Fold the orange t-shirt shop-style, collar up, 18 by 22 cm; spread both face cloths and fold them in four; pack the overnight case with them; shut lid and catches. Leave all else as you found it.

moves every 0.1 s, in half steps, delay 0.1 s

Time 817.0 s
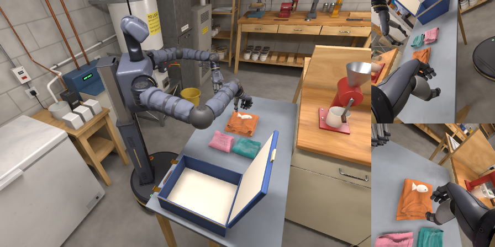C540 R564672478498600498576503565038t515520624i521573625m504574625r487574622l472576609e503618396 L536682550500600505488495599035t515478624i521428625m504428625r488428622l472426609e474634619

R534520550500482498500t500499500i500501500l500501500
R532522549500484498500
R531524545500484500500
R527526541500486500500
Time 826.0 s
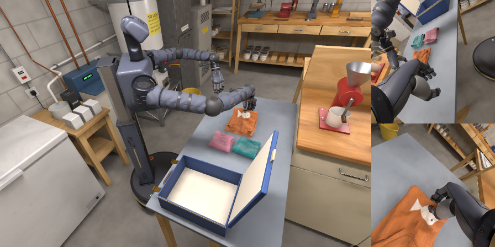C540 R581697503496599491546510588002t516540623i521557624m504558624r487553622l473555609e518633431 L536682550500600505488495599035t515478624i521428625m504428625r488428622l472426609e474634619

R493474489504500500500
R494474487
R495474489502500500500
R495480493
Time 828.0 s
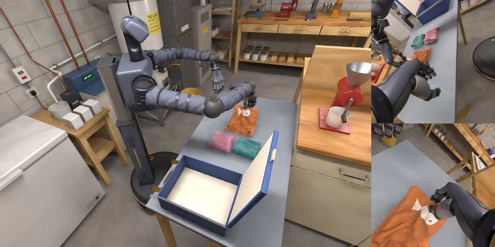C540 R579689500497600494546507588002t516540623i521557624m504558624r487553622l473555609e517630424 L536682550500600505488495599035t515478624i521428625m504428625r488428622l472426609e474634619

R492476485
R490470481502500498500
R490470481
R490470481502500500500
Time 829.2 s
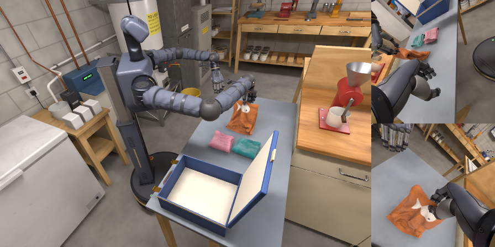C540 R573671489498600497546504589002t516541623i521557624m504557624r487553622l473555609e512622410 L536682550500600505488495599035t515478624i521428625m504428625r488428622l472426609e474634619

R488470483
R490468483502504500500
R490466485502506498500
R490466485
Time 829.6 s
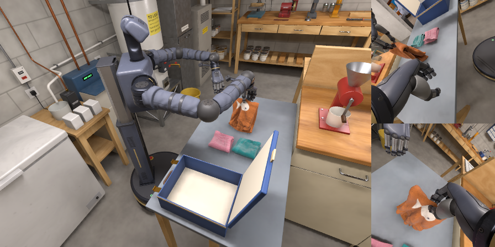C540 R571664485499600498549502587002t516541623i521557624m504557624r487553622l473555609e509619405 L536682550500600505488495599035t515478624i521428625m504428625r488428622l472426609e474634619

R488468485500504500500
R488468485502504500500
R490468483502506500500
R488468485e488478483
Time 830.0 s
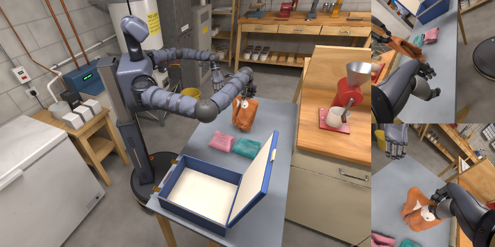C540 R569658483500600499551501586002t516541623i521557624m504557624r487553622l473555609e508617402 L536682550500600505488495599035t515478624i521428625m504428625r488428622l472426609e474634619

R486468485502506500500e488478483
R484470488502510500500
R483474488500516500500
R481474490500518500500
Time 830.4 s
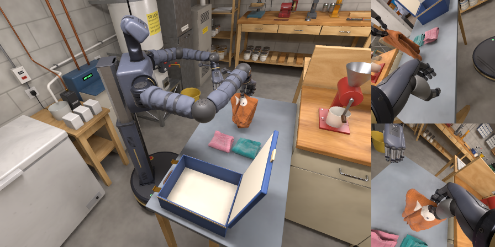C540 R566651480500600500557500582002t515541623i521557624m504557624r487553622l473555609e505613398 L536682550500600505488495599035t515478624i521428625m504428625r488428622l472426609e474634619

R481476488500518500500
R481476490500518500500
R481476490498518500500
R481476490498516500500
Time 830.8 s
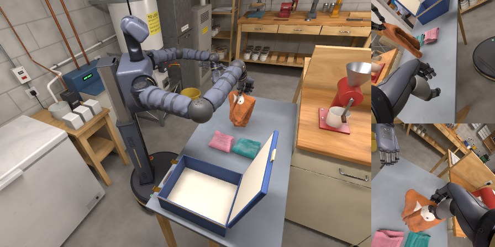C540 R562646477500600500568500574002t515541623i521557624m504557624r487553622l473555609e502610394 L536682550500600505488495599035t515478624i521428625m504428625r488428622l472426609e474634619

R479476490500516500500
R479476490500518500500t501506498
R481476490500518500500
R481476490500518500500
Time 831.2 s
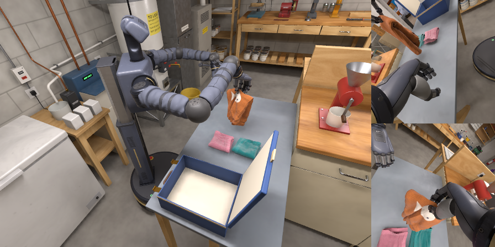C540 R558641475500600500577500564002t515541623i521557624m504557624r487553622l473555609e499608392 L536682550500600505488495599035t515478624i521428625m504428625r488428622l472426609e474634619

R481476490500518500500
R479476490500518500500
R479476490500518500500
R479476490500518500500
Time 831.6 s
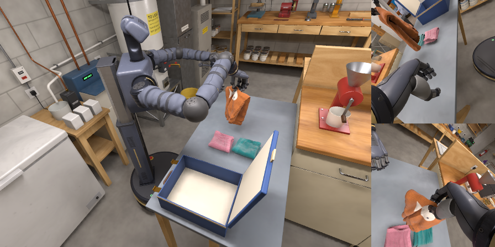C540 R554636473500600500585500553002t515541623i521557624m504557624r487553622l473555609e497605390 L536682550500600505488495599035t515478624i521428625m504428625r488428622l472426609e474634619

R481476490500518500500
R481476490498516500500
R481478492498516502500
R487486495500510502500
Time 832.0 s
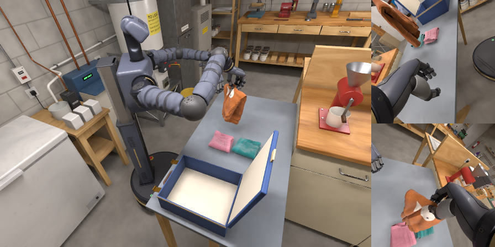C540 R549631471500600500591500541001t515541623i521557624m504557624r487553622l473555609e495602389 L536682550500600505488495599035t515478624i521428625m504428625r488428622l472426609e474634619

R496494498500504500500
hold
hold
hold
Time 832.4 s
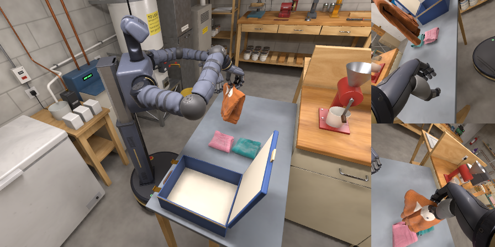C540 R548630470500600500592500539001t515541623i521557624m504557624r487553622l473555609e495601388 L536682550500600505488495599035t515478624i521428625m504428625r488428622l472426609e474634619

hold
hold
R498500500
hold
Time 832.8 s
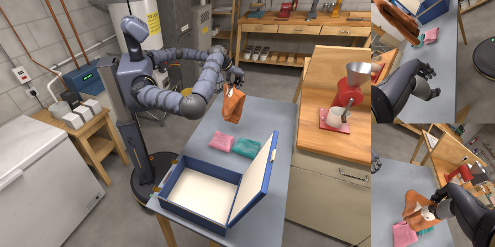C540 R548630470500600500592500539001t515541623i521557624m504557624r487553622l473555609e495601388 L536682550500600505488495599035t515478624i521428625m504428625r488428622l472426609e474634619

hold
hold
hold
hold
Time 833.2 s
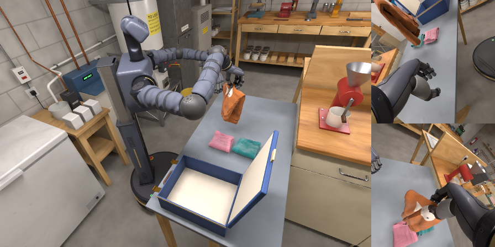C540 R548630470500600500592500539001t515541623i521557624m504557624r487553622l473555609e495602388 L536682550500600505488495599035t515478624i521428625m504428625r488428622l472426609e474634619

hold
hold
hold
hold
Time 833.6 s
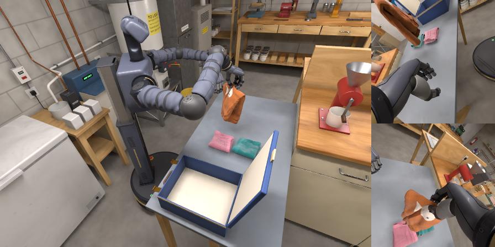C540 R548630470500600500592500539001t515541623i521557624m504557624r487553622l473555609e495602388 L536682550500600505488495599035t515478624i521428625m504428625r488428622l472426609e474634619

hold
hold
hold
hold
